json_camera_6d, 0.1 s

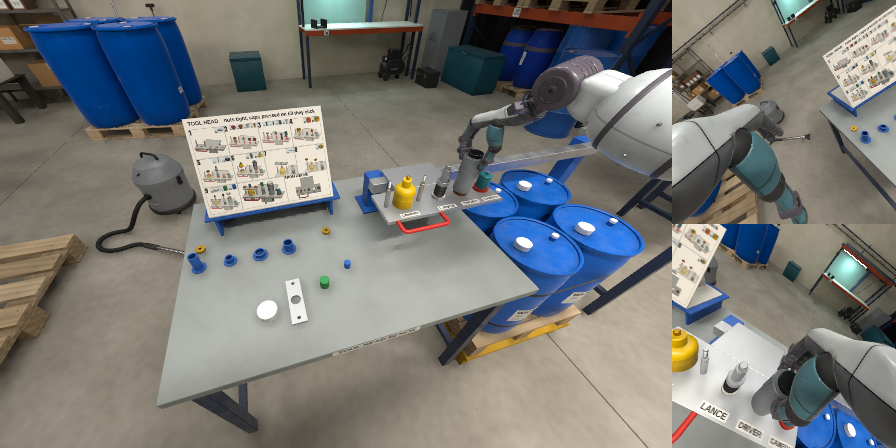R 398 -189 722, -1 72 69, -28 -67 69, 46, tips 22 24 153, 34 90 155, 9 90 154. L -648 -32 340, 0 72 70, 25 68 -69, 119, tips 21 14 152, 30 -130 154, 6 -130 154. Base. Head -14 44. Camera 646, 0 -72 -69
{"right": {"position": [0.398, -0.189, 0.722], "rotation": [-0.961, 0.188, -0.202, -0.276, -0.669, 0.690], "gripper": 0.046, "thumb": [0.022, 0.024, 0.153], "index": [0.034, 0.090, 0.155], "middle": [0.009, 0.090, 0.154]}, "left": {"position": [-0.648, -0.032, 0.340], "rotation": [0.968, -0.175, 0.177, 0.249, 0.676, -0.693], "gripper": 0.119, "thumb": [0.021, 0.014, 0.152], "index": [0.030, -0.130, 0.154], "middle": [0.006, -0.130, 0.154]}, "base": [0.000, 0.000, 0.000], "head": [-0.246, 0.766]}

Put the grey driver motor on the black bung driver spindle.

{"right": {"position": [0.398, -0.180, 0.729], "rotation": [-0.961, 0.188, -0.202, -0.276, -0.671, 0.688], "gripper": 0.031, "thumb": [0.024, 0.053, 0.146], "index": [0.032, 0.075, 0.151], "middle": [0.009, 0.076, 0.150]}, "left": {"position": [-0.649, -0.031, 0.339], "rotation": [0.968, -0.175, 0.178, 0.249, 0.677, -0.693], "gripper": 0.119, "thumb": [0.021, 0.013, 0.152], "index": [0.030, -0.130, 0.154], "middle": [0.006, -0.130, 0.154]}, "base": [0.000, 0.000, 0.000], "head": [-0.246, 0.766]}
